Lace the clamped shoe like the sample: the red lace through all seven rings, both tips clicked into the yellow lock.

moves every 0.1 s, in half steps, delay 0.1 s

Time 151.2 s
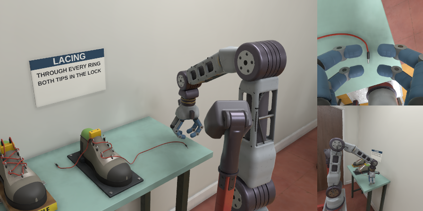C524 R532665534500600500595500533020t518482631i518518631m482518631r482482631e572560460

R499510498500500500500
hold
hold
R495514504503502501500
R493526509505504502500
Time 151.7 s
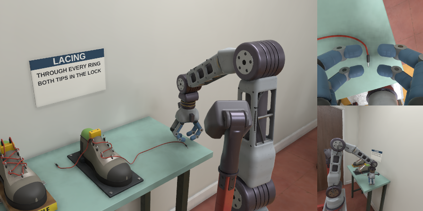C524 R532667534500600500595500532020t518482631i518518631m482518631r482482631e571560461

R493532509505504502500
R494526506504502501500
R496522501
R498516501
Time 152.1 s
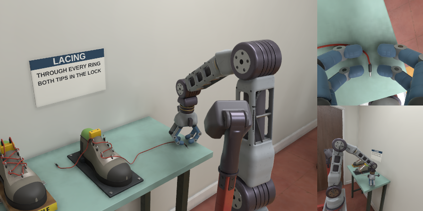C524 R531673536499600503595500530020t518482631i518518631m482518631r482482631e569560464

hold
hold
Rt500501501i500498500m500498500r500502500
Rt500504501i500495500m500495500r500505500
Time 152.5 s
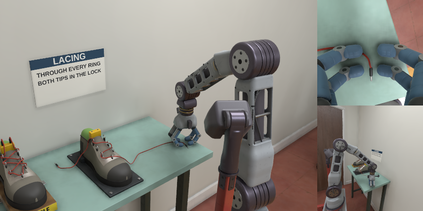C524 R530674536499600503595500530020t518482630i518518631m482518631r482482631e569560464

Rm500495500
Rt500504500i500495500m500495500r500505500
Rt500503500i500495500m500495500r500505500
Ri500495500m500495500r500505500
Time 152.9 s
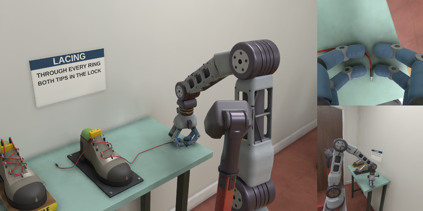C524 R530674536499600503595500530011t518486630i518513631m482513631r482487631e569560464

Rt500503501i500495500m500495500r500505500
Rt500503501i500495500m500495500r500505500
Rt500504501i500495500m500495500r500505500
Rt500504501i500495500m500500499r500500499
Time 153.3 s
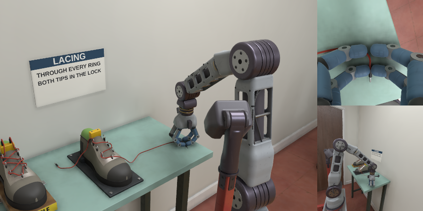C524 R530674536499600503595500530001t518490630i518507631m482508631r482492631e569560464

Rt500504500i500495500m500500499r500500499
Rt500505500i500495499
Ri500495499
Rt500505500
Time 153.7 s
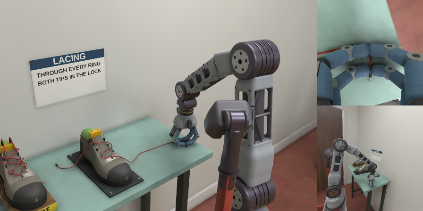C524 R530674536499600503595500530000t518493631i518505632m482508631r482492631e569560464

Rt500505496i500490493m500492495r500508495
R503506501500502500500t500510492i500482486m500484490r500516490
Rt500514488i500476480m500478484r500522484
Rt500514490i500477482m500479485r500521485
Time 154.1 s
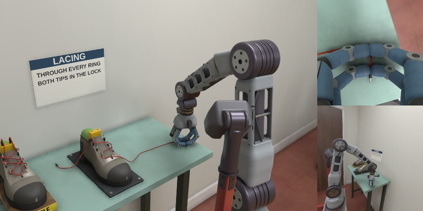C524 R530674536499600504595500530000t518494630i518504631m482507630r482493630e569560464

R502502499
hold
hold
R500496500
R500490500
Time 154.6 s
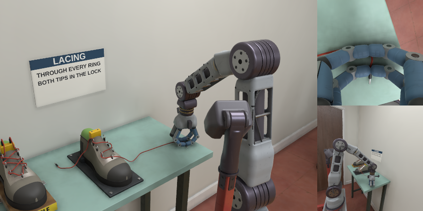C524 R530674536499600504596500530000t518494630i518503631m482507630r482493630e569560464

R500482500
R502478499
R500476500
R500480500
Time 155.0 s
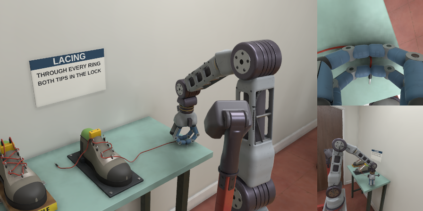C524 R531670536499600503596500530000t518494630i518503631m482507630r482493630e571560462

R500488500
hold
hold
R497478497503492501500
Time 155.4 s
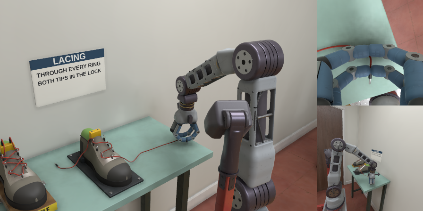C524 R531668536499600503596500530000t518494630i518503631m482507630r482493630e571560461

R491458493507482502500
R484454484512464504500
R476468479517448507500
R472476474522436507500
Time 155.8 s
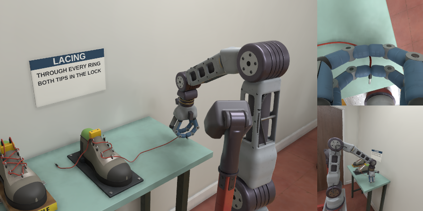C524 R528661534496600509589500546000t518494630i518503631m482507630r482493630e575559453

R471480472526432508500
R470480470527430505500
R468480471527432505500
R468482471529432503500
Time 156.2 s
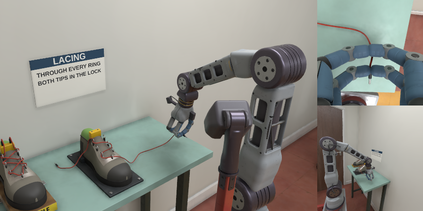C524 R522657529484596522558491581000t518494630i518503631m482507630r482493630e583559442

R468482471532432499500
R468482471535434498500
R468482471535436498500
R471484472536436494500
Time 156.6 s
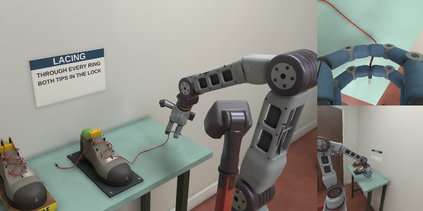C524 R515653523471590534516470594000t518494630i518503631m482507630r482493630e591561435

R471484472536436489500
R472486474537436485500
R475486477536438481500
R476488479531440474500
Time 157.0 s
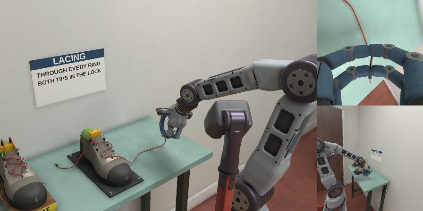C524 R509650518462583541472447580000t518494630i518503631m482507630r482493630e597563432

R476488481530440470500
R477490483530442464500
R480492486529444462500
R480494486528446460500
